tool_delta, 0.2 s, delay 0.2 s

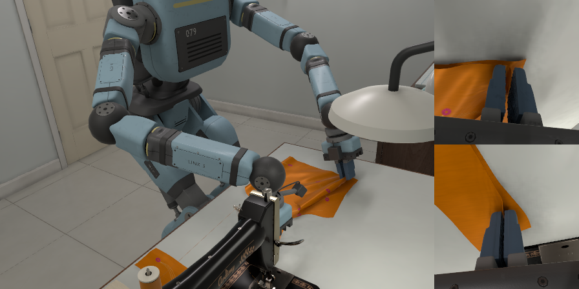R 72 592 713, 0 100 0, 73 0 -68, 2. L 327 587 976, 19 94 -29, 70 -33 -63, 8. Camera 1370, -3 43 90, 100 8 0

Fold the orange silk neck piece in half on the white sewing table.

R500500500500500500528 L500501500500500500522
